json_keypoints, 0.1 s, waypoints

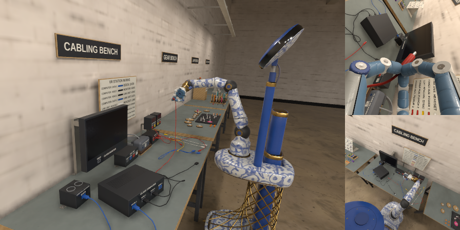R 546 141 444, 16 92 -36, 88 3 47, 0, tips 0 -9 133, 5 3 130, -7 6 134. Base. Camera 106 1548 702, 29 -92 -24, -95 -32 6
{"arm": {"points": [526.3, 30.6, 487.5, 536.7, 140.4, 439.2, 554.5, 141.0, 448.6], "thumb": [0.0, -9.2, 133.2], "index": [4.7, 2.7, 130.3], "middle": [-7.5, 6.1, 134.0]}, "base": [0.0, 0.0, 0.000]}

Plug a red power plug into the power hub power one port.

{"arm": {"points": [508.7, -16.6, 557.6, 541.1, 94.7, 520.7, 574.1, 84.5, 540.1], "thumb": [0.0, 12.4, 114.3], "index": [-17.8, -9.7, 106.4], "middle": [19.0, -11.3, 103.0]}, "base": [0.2, -0.1, 0.000]}
